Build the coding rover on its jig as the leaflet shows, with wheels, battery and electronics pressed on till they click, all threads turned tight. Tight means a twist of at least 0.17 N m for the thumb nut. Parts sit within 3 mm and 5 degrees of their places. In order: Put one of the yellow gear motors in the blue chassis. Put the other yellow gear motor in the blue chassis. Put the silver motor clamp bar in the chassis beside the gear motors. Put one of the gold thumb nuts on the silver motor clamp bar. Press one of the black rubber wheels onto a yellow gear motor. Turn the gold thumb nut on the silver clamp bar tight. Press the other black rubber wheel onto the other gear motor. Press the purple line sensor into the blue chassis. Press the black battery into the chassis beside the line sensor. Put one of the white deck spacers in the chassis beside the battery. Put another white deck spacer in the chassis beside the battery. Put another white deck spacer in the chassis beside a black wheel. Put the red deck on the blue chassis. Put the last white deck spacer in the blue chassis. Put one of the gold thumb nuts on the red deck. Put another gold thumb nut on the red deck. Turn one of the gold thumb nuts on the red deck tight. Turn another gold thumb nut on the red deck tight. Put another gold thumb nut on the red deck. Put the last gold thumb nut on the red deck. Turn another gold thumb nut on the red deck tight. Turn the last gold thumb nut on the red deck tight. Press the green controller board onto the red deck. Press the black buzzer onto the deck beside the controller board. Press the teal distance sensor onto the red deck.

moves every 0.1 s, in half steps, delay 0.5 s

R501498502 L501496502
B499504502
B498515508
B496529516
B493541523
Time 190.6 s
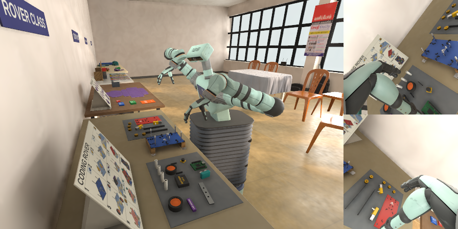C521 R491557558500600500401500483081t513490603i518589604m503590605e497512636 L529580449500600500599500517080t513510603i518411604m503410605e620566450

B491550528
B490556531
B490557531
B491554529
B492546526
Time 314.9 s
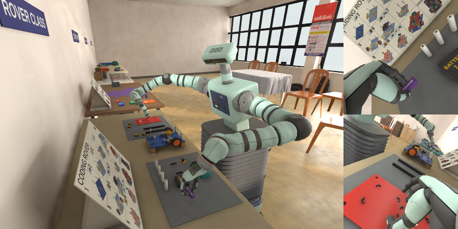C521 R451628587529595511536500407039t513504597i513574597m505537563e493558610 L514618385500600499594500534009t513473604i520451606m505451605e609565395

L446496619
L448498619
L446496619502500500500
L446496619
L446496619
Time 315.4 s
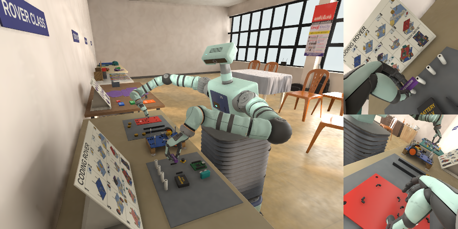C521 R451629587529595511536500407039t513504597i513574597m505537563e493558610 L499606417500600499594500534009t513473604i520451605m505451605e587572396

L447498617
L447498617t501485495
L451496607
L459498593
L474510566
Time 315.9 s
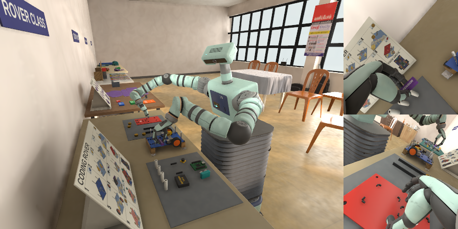C521 R451629587529595511536500407039t513504597i513574597m505537563e493558610 L483606450500600500594500535009t513473604i520451605m505451605e557576410

L488524532
L496544509
L502562500
L503556497
L502538499
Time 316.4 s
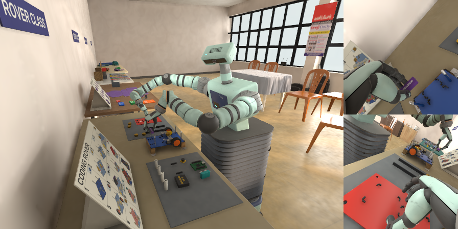C521 R451629587529595511536500407039t513504597i513574597m505537563e493558610 L470606480500600499594500534009t513473604i520451605m505451605e538575431

L504518499500500500500
L504504499
hold
hold
hold
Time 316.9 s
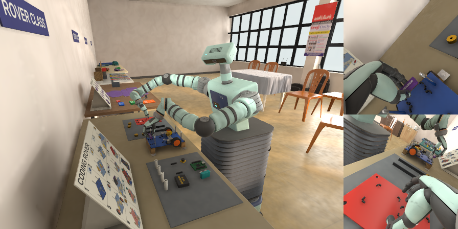C521 R451629587529595511536500407039t513504597i513574597m505537563e493558610 L468620482500600500594500535009t513473604i520451605m505451605e538584433

hold
R505496497 L503496497
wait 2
L506506501502500499500
R504496499 L508514502506500499500
L504512499
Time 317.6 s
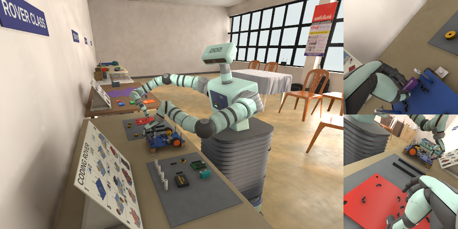C521 R451629587529595511536500407039t513504597i513574597m505537563e493558610 L468621482500600500594500535009t513473604i520451605m505451605e539584432

L501506496
L499504494
L499504496
L500504498
L504504499
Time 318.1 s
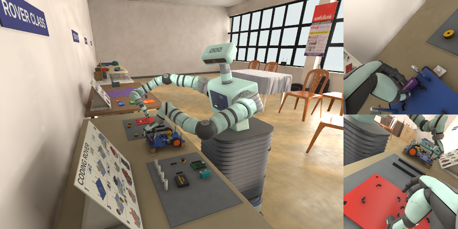C521 R451629587529595511536500407039t513504597i513574597m505537563e493558610 L469624482501600503594499534009t513473604i520451605m505451605e540586432

L504502499t501485495m500506498
hold
hold
L502498499t500492498i499504499m500503499
L502494499t501500500i500501500m499500500
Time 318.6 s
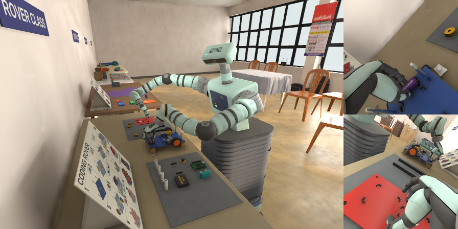C521 R451629587529595511536500407039t513504597i513574597m505537563e493558610 L468626482500600503594499535009t513473604i520451605m505451605e540587432

Lt500501500i500499500m500499500
L502492499t500501500i500498500m500498500
L504484499t500502500i500497500m500498500
L504478501t500502500i500497500m500497500
L503478503498500501500t500505500i500494500m500494500
L503484503494500501500t500495500i500504500m500504500
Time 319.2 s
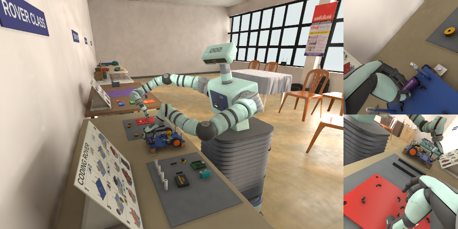C521 R451629587529595511536500407039t513504597i513574597m505537563e493558610 L468625482501600503594499535012t513474605i520450606m505450606e540587432

Lt500493500i500506500
L504496501m500506500
L504498499t500494499i499504499m500503499
Lt501485495i498508497m500507497
L502500499t500499500i500501500m500501500
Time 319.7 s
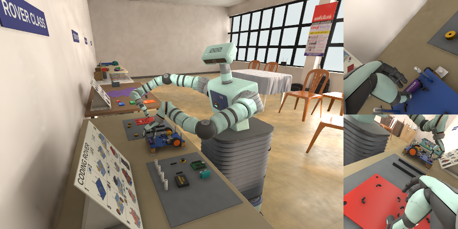C521 R451629587529595511536500407039t513504597i513574597m505537563e493558610 L469622482500600500594500534019t513477605i520445606m505446606e539584432

Li501499501
L502500500i501497501
L504500501
L504502499
L502506499
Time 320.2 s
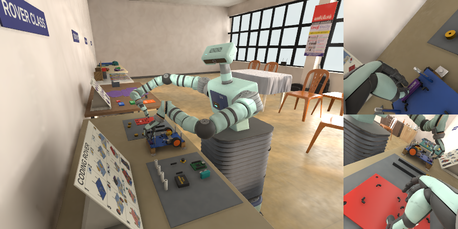C521 R451629587529595511536500407039t513504597i513574597m505537563e493558610 L469622482500600500594500534000t513464603i519455604m505455604e539584432

L502508499
L504508501
L504512499
L502516499m501498501
L504520499
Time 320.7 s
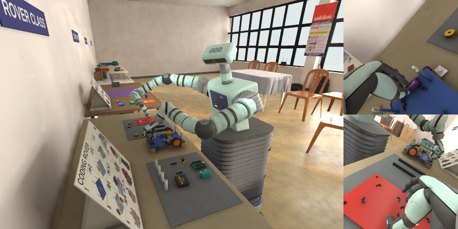C521 R451629587529595511536500407039t513504597i513574597m505537563e493558610 L469623482500600500594500534003t513469605i520452605m505453605e539585433

L504522501
L504522501m501497503
hold
Lm501497504
Lm501496504
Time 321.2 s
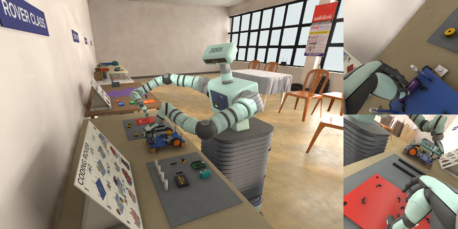C521 R451629587529595511536500407039t513504597i513574597m505537563e493558610 L468624482499600499594501534003t513469605i520453605m505454603e539586433

L504520499
L504508499500500500500m500495505
L504496499i500498501m500494505
L502484499
L505474495500502500500t500502499i500497500m500491503
L515472481500512500500t500508500i500493500m500491500
L529478458500526500500t500513500i500488500m500489498
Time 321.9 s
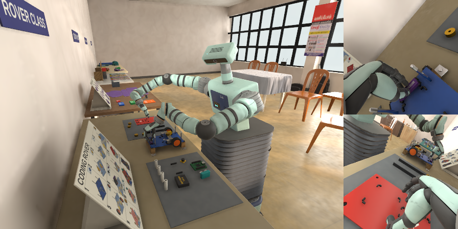C521 R451629587529595511536500407039t513504597i513574597m505537563e493558610 L468624482499600499594501534003t513469605i520453605m505454604e539586433

L545488425502546500500t500517501i500484500m500487498
L560496397502562499500t500519500i500482500m500484498
L568498383500572498500t500519500i500481500m500483499
L571498379500576498500t500516499i500484499m500485499
L571498379500576498500i500490499
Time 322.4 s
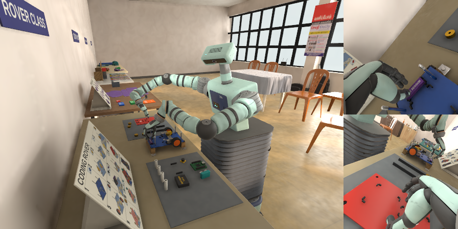C521 R451629587529595511536500407039t513504597i513574597m505537563e493557610 L471619477499600498597501524018t513475605i520446606m505443607e543584426

L569498379500576498500
L567498378500576498500
L568500381502574499500
L567514385502572500500
L563528392500568500500
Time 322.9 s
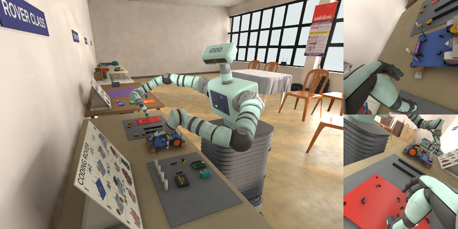C521 R451629587529595511536500407039t513504597i513574597m505537563e493558610 L489619447500600499591500459066t512499604i520421605m505421605e574582401

L549532419500552498500
L531528450500534498500
L516516477499518498500
hold
L502498500
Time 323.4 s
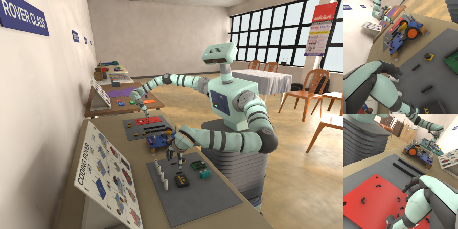C521 R451629587529595511536500407039t513504597i513574597m505537563e493558610 L507622414499600500543501410069t513501604i520419605m505420605e587581397

L502498500
hold
hold
hold
L501498502
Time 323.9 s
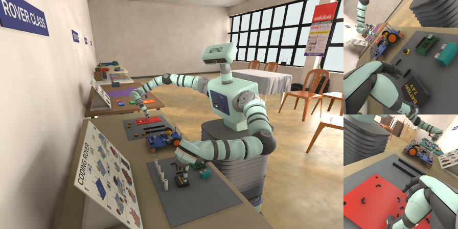C521 R451629587529595511536500407039t513504597i513574597m505537563e493558610 L510626408500600500528500404069t513501604i520419605m505420605e586583398

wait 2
L502498500
hold
L502502500
L503506503
L503516503
L501526502
L502526500
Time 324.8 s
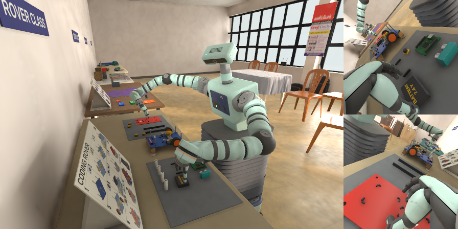C521 R451629587529595511536500407039t513504597i513574597m505537563e493558610 L510627408500600500528500404069t513501604i520419605m505420605e586583398

L502520500
L502510500t500493500i500506500m500505500
hold
Lt500493500i500506500m500505500
Lt500494500i500506500m500505500
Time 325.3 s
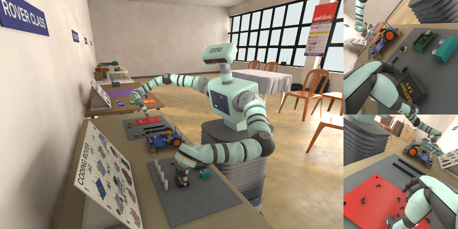C521 R451629587529595511536500407039t513504597i513574597m505537563e493558610 L510632408500600500528500404069t513501604i520419605m505420605e586586398

Lt500499500i500506500m500505500
Li500501500m500505500
Lt500495500i500502500m500501500
Lt501485500i499505501m500503500
Lt501477498i499509500m500507499
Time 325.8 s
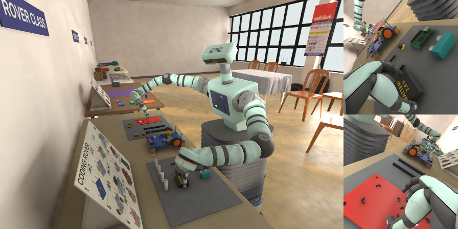C521 R451629587529595511536500407039t513504597i513574597m505537563e493558610 L510634408500600500528500404056t513495604i520426605m505425605e586587399

Lt501477498i499511500m500509499
L503492503t501478497i499512499m500510498
L503480503
L501460506
L494436517
L484420541500498500500
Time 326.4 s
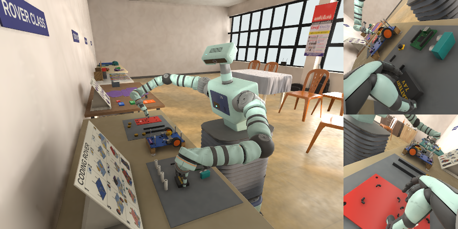C521 R451629587529595511536500407039t513504597i513574597m505537563e493558610 L510634408500600500528500404053t513492604i520427605m505427605e586587399

L472412573
L461416600500498500500
L456424613
L455442619502496500500
L454464621
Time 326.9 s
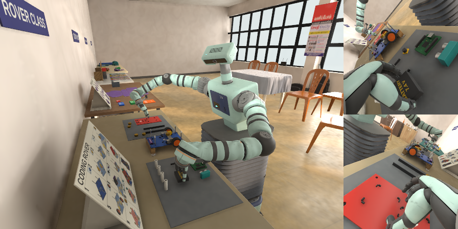C521 R451629587529595511536500407039t513504597i513574597m505537563e493558610 L509624411500600500529500404052t512492605i520427605m506427605e585581398

L452482620502498500500
L452492620501496502500
L452496620501496502500
L453498618
L456498611502498500500
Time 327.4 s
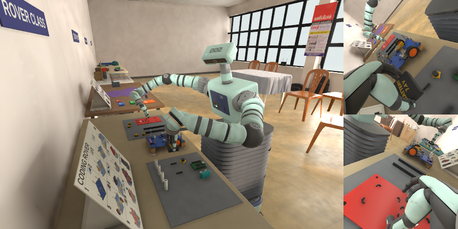C521 R451629587529595511536500407039t513504597i513574597m505537563e493558610 L498605440500600499531499405052t512492605i520427605m506427605e569576402

L464498598
L475508570501498502500
L487524538
L495542513
L500560502
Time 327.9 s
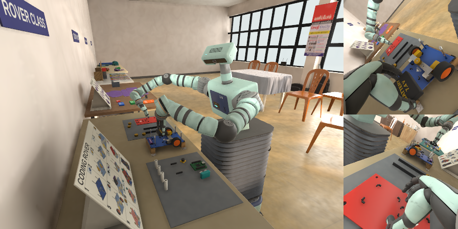C521 R451629587529595511536500407039t513504597i513574597m505537563e493558610 L484603473500600500533500406052t512492605i520427605m506427605e549577417

L502558499
L504540499
L504522499
hold
hold
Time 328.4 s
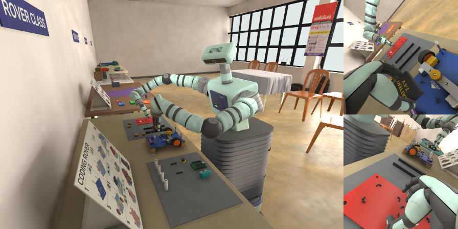C521 R451629587529595511536500407039t513504597i513574597m505537563e493557610 L478611486500600500534500406052t512492605i520427605m506427605e544583424

hold
hold
hold
L502494499
hold
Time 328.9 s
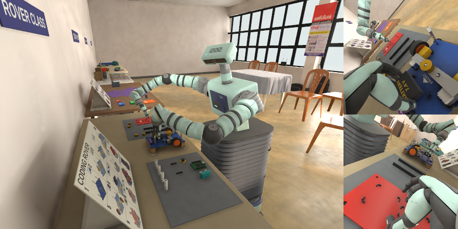C521 R451629587529595511536500407039t513504597i513574597m505537563e493558610 L479620486500600500534500406052t512492605i520427605m506427605e545587424

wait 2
L505502497500498500500
L505508495500498498500
L506510493501500496500
L505510495
L502508499
L500506502
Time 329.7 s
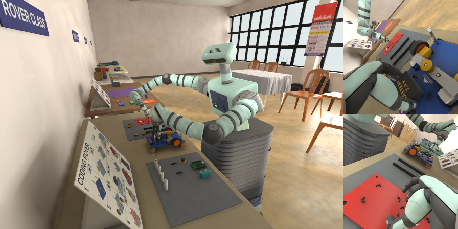C521 R451629587529595511536500407039t513504597i513574597m505537563e493558610 L479620486500600500535500406052t512492605i520427605m506427605e545587424

L500504502
L500504502
L502504500
L504506499
hold
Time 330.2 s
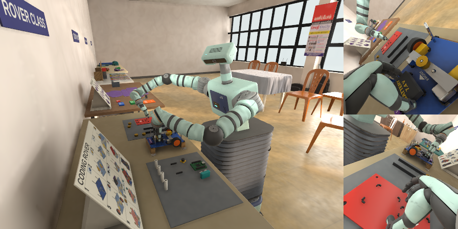C521 R451629587529595511536500407039t513504597i513574597m505537563e493558610 L479623485502600501535500406052t512492605i520427605m506427605e546589425

hold
Lt503474495i500514499m499513498
L502502499t505460488i499522497m499520496
Lt505454484i498525496m499523495
L502504499t505453482i498527495m499525494
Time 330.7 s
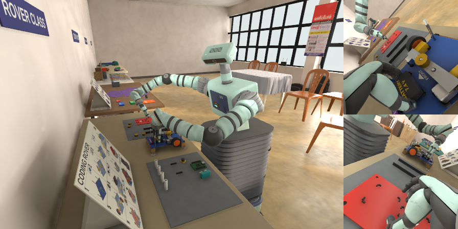C521 R451629587529595511536500407039t513504597i513574597m505537563e493558610 L479625486502600501535500406052t512492605i520427605m506427605e546589425

L502508499
L502510499
L502514499
L502518499499500498500
L502522499
L503524497
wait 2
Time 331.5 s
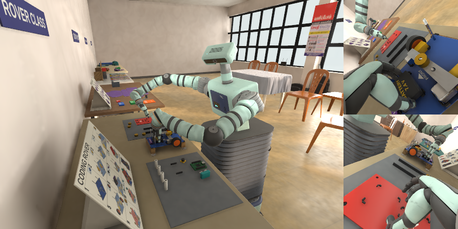C521 R451629587529595511536500407039t513504597i513574597m505537563e493558610 L479625486501600501535500406051t512491604i520428605m505427605e546590425

L503510497500500500500t503463489i498520497m500518496
L502498499t501487499i499507500m500506500
L502496499t500501500i500499500m500499500
L504496499t500501500
L504494499t500501500i500498500m500498500
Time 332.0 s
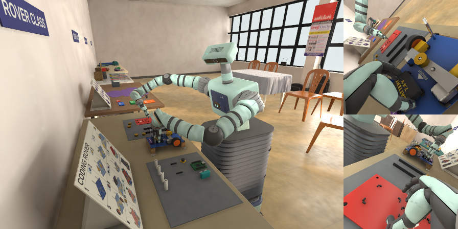C521 R451629587529595511536500407039t513504597i513574597m505537563e493558610 L479625486502600501535500406051t512492604i520428605m505428605e545590426

L504492499t500501500i500498500m500498500
L502482499t500505499i500495500m500495500
L503468497t500496500i500503500m500503500
L504448483t500489500i500511500m500510500
L507430465t500487501i500513500m500512500
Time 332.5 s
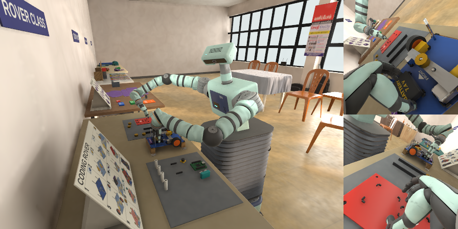C521 R451629587529595511536500407039t513504597i513574597m505537563e493558610 L479625486502600501535500406056t512495604i520426605m505426605e546590425

L511424431500500502500t500489500i500512500m500512500
L513430398t501498500i500501500m500501500
L515454378t501494499i500503499m500503499
L515480370t500499500i500502500m500503500
L515512370498500500500t500499500i500502500m500502500
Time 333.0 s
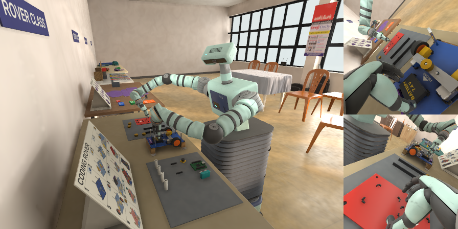C521 R451629587529595511536500407039t513504597i513574597m505537563e493557610 L479614482502600501535500406043t512488604i520432605m505432605e546583422

L515538370t500495500i500504500m500504500
L515558372t500501500i500499500m501500500
L514568384t500496500i500502500m500502500
L511558414498502501500t500502500i500500501
L509538447i500501500
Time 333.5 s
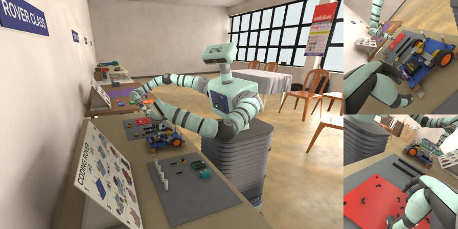C521 R451629587529595511536500407039t513504597i513574597m505537563e493558610 L482605449500600500535500406032t513482604i520438605m505438605e557577410

L506516477
L503504495
Lm500499500
hold
hold
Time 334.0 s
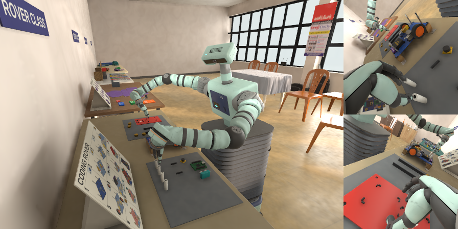C521 R451629587529595511536500407039t513504597i513574597m505537563e493558610 L485620422500600500534500406029t513481604i520439606m505440605e562583408

hold
hold
L503498503
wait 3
L504504501
L504512501
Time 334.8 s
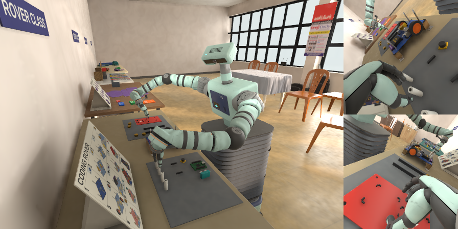C521 R451629587529595511536500407039t513504597i513574597m505537563e493558610 L485621422500600499534500406030t513482604i520440605m505439605e562583408

L504522501502500500500
L504528501
L504524501
L502516500t500498500i500502500m500502500
L502506500t500496500i500504500m500504500
hold
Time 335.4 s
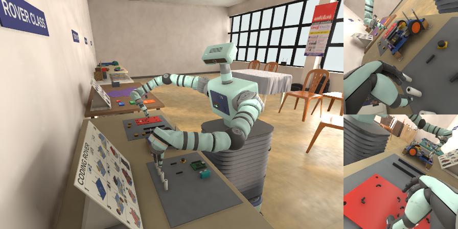C521 R451629587529595511536500407039t513504597i513574597m505537563e493558610 L485623422500600500534500406030t513482604i520440605m505439605e562585408

Lt500497500i500504500m500504500
Lt500497500i500504500m500504500
Lt500497500i500504500m500504500
Lt500497500i500504500m500504500
Lt500497500i500504500m500504500
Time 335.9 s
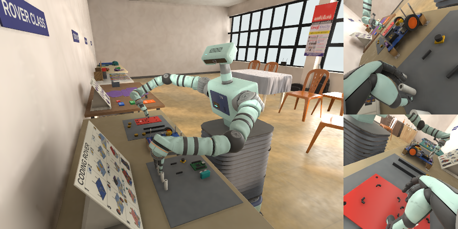C521 R451629587529595511536500407039t513504597i513574597m505537563e493558610 L485629422500600500534500406025t513480604i520442605m505441605e562587409

Lt500497500i500504500m500504500
Lt500497500i500504500m500504500
Lt500497500i500504500m500504500
Lt499496500i500505500m500504500
Lt500501500i500502500m500505500
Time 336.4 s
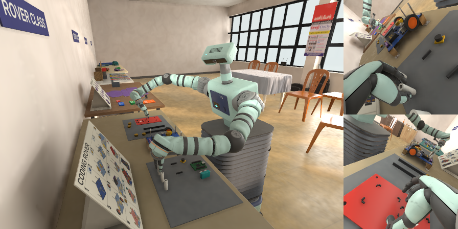C521 R451629587529595511536500407039t513504597i513574597m505537563e493558610 L485629422500600500534500406016t513476604i520448605m505447605e562587409

Lt500497499m500501499
Lt501492497i499502498m500502498
Lt501488496i499503498m500502497
L502496500t501491498m500502499
L502486500m500504499
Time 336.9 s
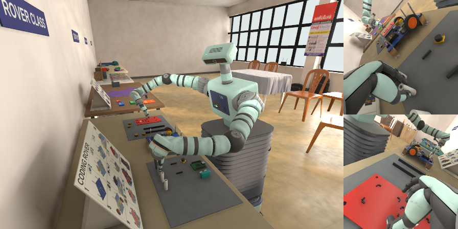C521 R451629587529595511536500407039t513504597i513574597m505537563e493558610 L485628422500600500534500406008t513473605i520453606m505452605e562587409

L503470503i499504499
L501448513m500505498
L496430526
L488420557
L483416588t501492498
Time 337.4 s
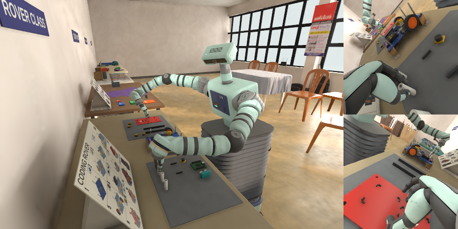C521 R451629587529595511536500407039t513504597i513574597m505537563e493558610 L485628422500600500534500406006t513471604i520453605m505452605e562587409

L477416610
L475424619t501491497i499505498e451462533
L474444623t501490497m500505498
L474464623
L474482621500498500500
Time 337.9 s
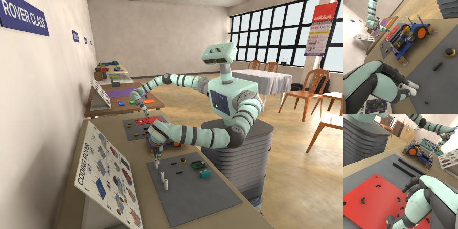C521 R451629587529595511536500407039t513504597i513574597m505537563e493558610 L483612431500600500534500406006t513472604i520453605m505452605e559579409

L473492621m499506497
L473496617
L477498610501500502500
L484504583
L492512551
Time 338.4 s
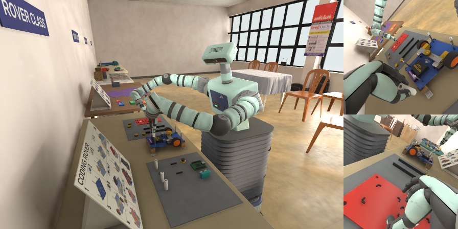C521 R451629587529595511536500407039t513504597i513574597m505537563e493558610 L475596465500600499534499406006t513471604i520453605m506452605e545572421

L498516524t502490497m500505498
L501518504
L503512497
hold
hold
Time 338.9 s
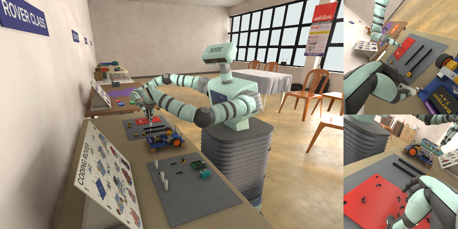C521 R451629587529595511536500407039t513504597i513574597m505537563e493557610 L469597493500600499535499406006t513471604i520453605m505453605e535571436

hold
hold
hold
hold
L503496497
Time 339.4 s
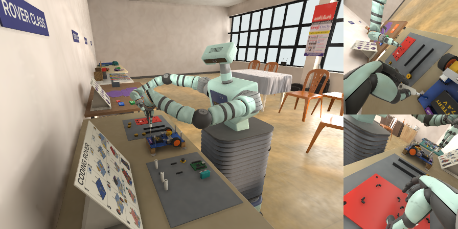C521 R451629587529595511536500407039t513504597i513574597m505537563e493557610 L468601495500600500535500406006t513471604i520453605m505453605e535573436

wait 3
L507506498
L507514498500500502500
L504510499
L502506500
L500504502
